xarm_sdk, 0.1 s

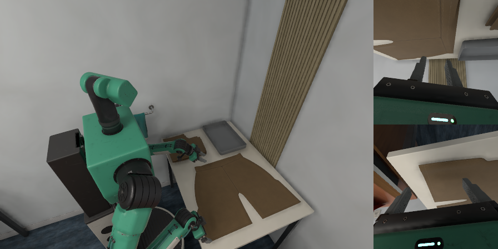R 308 -298 91, 47 -5 -88, 11 99 0, 110. L 527 62 152, 70 -23 -67, 40 91 12, 40. Base. Camera 67 -623 1080, 35 71 -62, 89 -46 -2
right.set_servo_cartesian([308.2, -298.1, 90.6, 179.8, 28.0, 173.4])
right.set_gripper_position(850)
left.set_servo_cartesian([526.7, 62.1, 152.0, 169.9, 46.9, 148.5])
left.set_gripper_position(309)
base.move(0.0, 0.0, 0.0)

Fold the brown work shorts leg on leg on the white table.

right.set_servo_cartesian([308.3, -298.1, 90.7, 179.8, 28.0, 173.4])
left.set_servo_cartesian([507.3, 76.0, 119.6, 177.4, 37.8, 162.6])
